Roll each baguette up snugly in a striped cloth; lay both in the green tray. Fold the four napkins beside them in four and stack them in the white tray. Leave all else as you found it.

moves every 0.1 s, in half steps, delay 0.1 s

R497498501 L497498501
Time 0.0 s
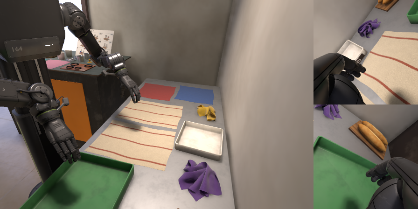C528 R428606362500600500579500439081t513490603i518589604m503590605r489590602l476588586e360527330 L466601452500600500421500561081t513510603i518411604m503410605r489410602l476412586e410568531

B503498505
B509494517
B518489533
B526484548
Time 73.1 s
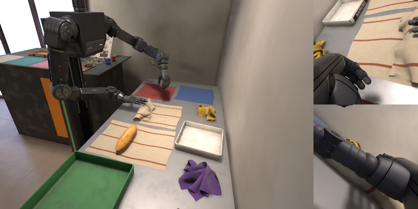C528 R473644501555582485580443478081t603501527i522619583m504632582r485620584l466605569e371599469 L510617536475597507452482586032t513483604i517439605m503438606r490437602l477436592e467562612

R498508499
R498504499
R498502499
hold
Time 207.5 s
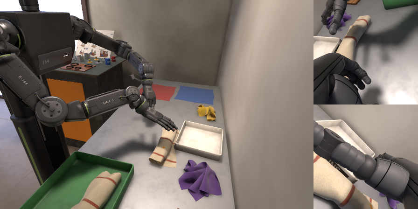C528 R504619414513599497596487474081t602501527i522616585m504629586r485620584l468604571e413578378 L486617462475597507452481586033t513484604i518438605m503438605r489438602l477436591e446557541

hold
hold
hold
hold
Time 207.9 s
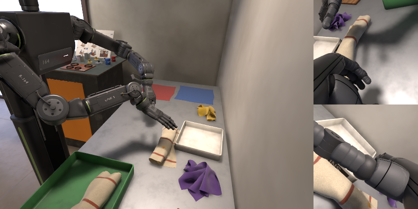C528 R504617414508600498596492474081t602501527i522616585m504629586r485620584l468604571e414577378 L486617462475597507452481586033t513484604i518438605m503438605r489438602l477436591e446557541

hold
R499498497
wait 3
Rt497495514i499492508m500482514r503481514l504494507
Rt484487540i496474519m499467518r504476516l509483515
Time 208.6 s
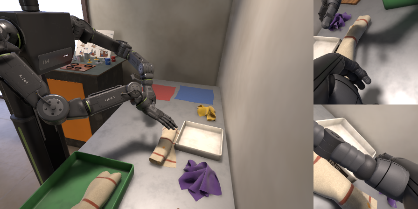C528 R504617414508600498596492474081t602501527i522616585m504628587r485619585l468603572e414577378 L486617462475597507452481586033t513484604i518438605m503438605r489438602l477436591e446557541

Rt462485557i496475518l508486513
Rt439490555i498483510m500482506r502488505
Rt427500536i499493503m500490502r501492503
hold
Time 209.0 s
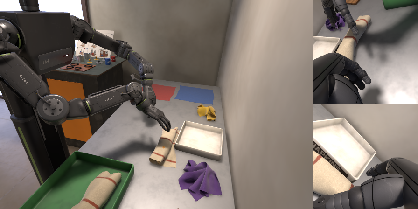C528 R504617414508600498596492474081t553484593i518590604m503595604r489594600l476587586e414577378 L486617462475597507452481586033t513484604i518438605m503438605r489438602l477436591e446557541

hold
hold
Rt497500500
Rt499500500
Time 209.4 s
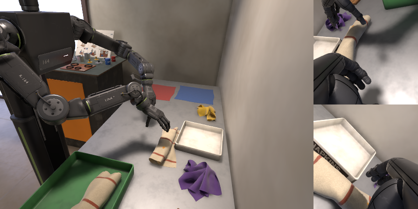C528 R504617414508600498596492474081t513489603i517589604m503590605r490590602l477585587e414577378 L486617462475597507452481586033t513484604i518438605m503438605r489438602l477436591e446557541

hold
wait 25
R501502494t500505501i500496501m500497500r500498500l500498501
R504506489502502501500t500506501i500493501m500494500r500494500l500496502
R513516478502506504500m500494500
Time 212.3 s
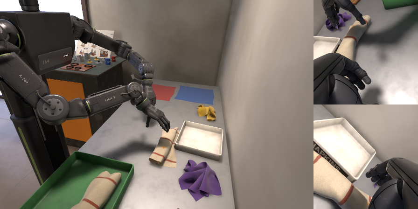C528 R504617414508600498596492474081t513492604i517586605m503588605r490589602l477585587e414577378 L486617462475597507452481586033t513484604i518438605m503438605r489438602l477436591e446557541

R520524470501508505500t499506501m500499500r500496500
R527530462502508508500t499501500m500498500
R530532462502508508500
R527534462503508506500
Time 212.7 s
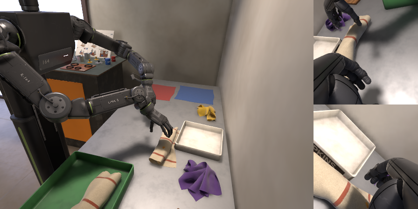C528 R508622409504600499595496470073t512497604i517582605m503584605r490584602l477581589e416575380 L486617462475597507452481586033t513484604i518438605m503438605r489438602l477436591e446557541

R521534468501508505500t500499500
R513534478
R508530486501504503500
R501530494
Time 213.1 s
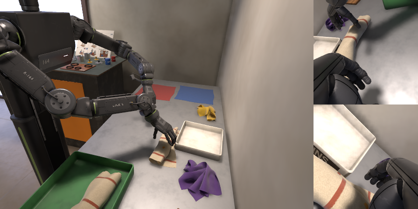C528 R512628404500600500594499466074t512496604i517582605m503583605r490584602l477581589e419573383 L486617462475597507452481586033t513484604i518438605m503438605r489438602l477436591e446557541

R498530496
R497532498
R497532498
R498530499
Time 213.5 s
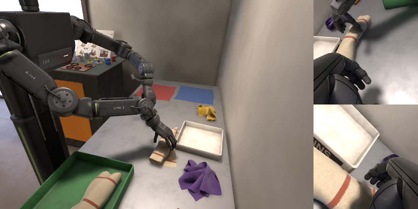C528 R512633404500600500594500466074t512496604i517582605m503583605r490584602l477581589e420573386 L486617462475597507452481586033t513484604i518438605m503438605r489438602l477436591e446557541

R498526499
R497520501
R497514498
R497508498
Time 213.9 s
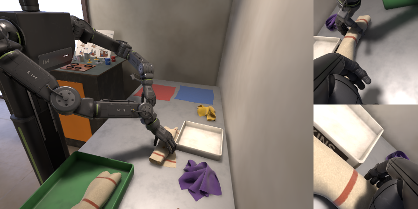C528 R512638404500600500594500466074t512496604i517582605m503583605r490584602l477581589e420573388 L486617462475597507452481586033t513484604i518438605m503438605r489438602l477436591e446557541

hold
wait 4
R496496500
hold
hold
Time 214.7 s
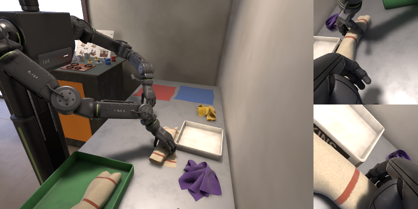C528 R512639404500600500594500466074t512496604i517582605m503583605r490584602l477581589e420573389 L486617462475597507452481586033t513484604i518438605m503438605r489438602l477436591e446557541

hold
Rt500504500i500497500m500496500r500497500l499497501
Rt500506500i500494500m500494500r500494500l500495502
Rm500494500l500494502
Rt500505500i500494500m500494500r500494500l500495501
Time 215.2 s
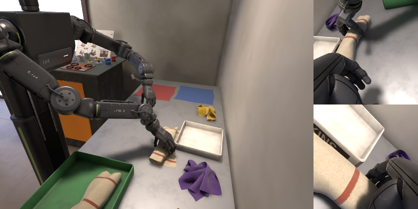C528 R512638404500600500594500466067t512500604i517579605m503579605r490581602l477576591e420573389 L486617462475597507452481586033t513484604i518438605m503438605r489438602l477436591e446557541

Rt500506500i500494500m500495500r500494500l499497500
Ri500494500m500495500r500494500l499500499
Rt500505500i500495500m500495500r500495500l499502499
Rt500505500i500494500m500495500r500495500l499502498
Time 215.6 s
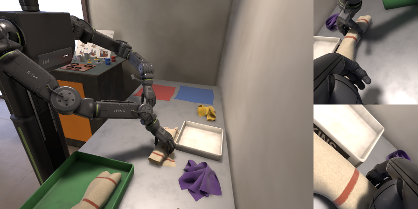C528 R512638404500600500594500466054t513506604i517572605m503573605r490573602l478569593e420573389 L486617462475597507452481586033t513484604i518438605m503438605r489438602l477436591e446557541

Rm500495500r500495500
Rt500501500r500495500l500503499
Rt500501500m500495500r500495500l500506499
Ri500495500m500495500r500495500
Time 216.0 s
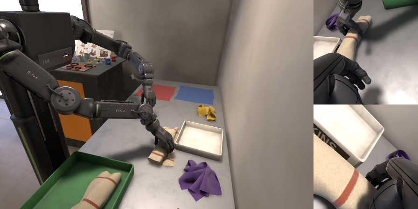C528 R512638404500600500594500466053t513504604i517570605m503569605r490567602l477571592e420573389 L486617462475597507452481586033t513484604i518438605m503438605r489438602l477436591e446557541

Rt500502500i500495500m500495500r500495500
Ri500495500m500495500r500495500
Ri500495500m500495500r500495500
Rt499503501m500494500r500495500
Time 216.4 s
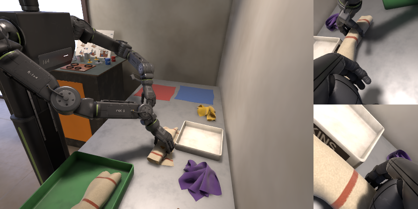C528 R512639404500600500594500466053t513501604i517567605m503566606r490563602l477575591e420573389 L486617462475597507452481586033t513484604i518438605m503438605r489438602l477436591e446557541

Ri500495500r500494500
Rt499503500i500495499m500494499r500494500
Rt499502500i500494499m500493499r500494499
Rr500493499
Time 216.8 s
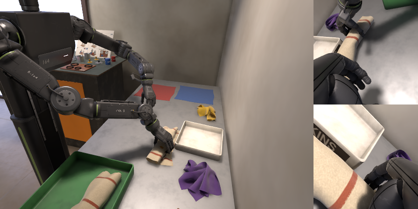C528 R512638404500600500594500466054t513498604i517565606m503563606r490559603l477575591e420573389 L486617462475597507452481586033t513484604i518438605m503438605r489438602l477436591e446557541

Rm501498499r500497499
Rr500498499
Ri501498500
Rt499510501i500497500m500496499l500498500
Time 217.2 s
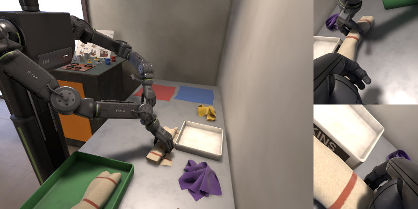C528 R512638404500600500594500466054t514497604i517564605m503562606r489558603l477575591e420573389 L486617462475597507452481586033t513484604i518438605m503438605r489438602l477436591e446557541

Rt499517501i500493499m500494499
Rt500523500i500490498m500492498r501496499l500498501
Rl500498501
Ri500489498l500499500
